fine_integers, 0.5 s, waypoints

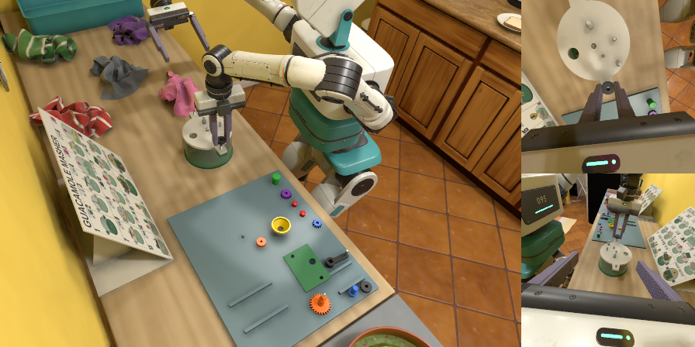R 464 -216 241, -16 89 -43, 98 17 0, 128. L 456 89 130, 0 1 -100, -100 1 0, 25. Base. Camera 696 851 893, -29 -59 -75, -92 39 6
46420,-21569,24133,-13665,-16285,-8666,12800,45590,8911,13008,-22022,22334,100,2508,0,0,0

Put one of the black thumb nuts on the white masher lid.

46391,-21559,24152,-13665,-16283,-8666,12800,45496,9019,12617,-22038,22341,-45,0,-5,5,4
